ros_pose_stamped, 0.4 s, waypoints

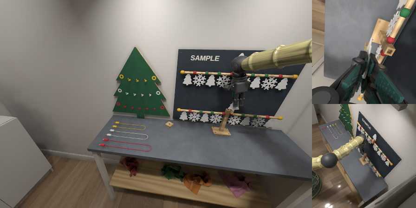R 714 -563 293, -7 -24 -97, 97 -24 -1, 2. Base. Head -6 30. Camera 140 -11 654, 86 -9 -50, -10 -99 0
pose: {position: {x: 0.7140, y: -0.5634, z: 0.2930}, orientation: {x: 0.781, y: 0.612, z: -0.101, w: 0.075}}
gripper: {position: 0.0021}
base: {forward: 0.0000, left: 0.0000, turn_left: 0.000}
head: {pan: -0.104, tilt: 0.526}

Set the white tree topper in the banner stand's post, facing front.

pose: {position: {x: 0.7167, y: -0.5757, z: 0.2990}, orientation: {x: 0.782, y: 0.610, z: -0.104, w: 0.078}}
gripper: {position: 0.0004}
head: {pan: -0.106, tilt: 0.526}
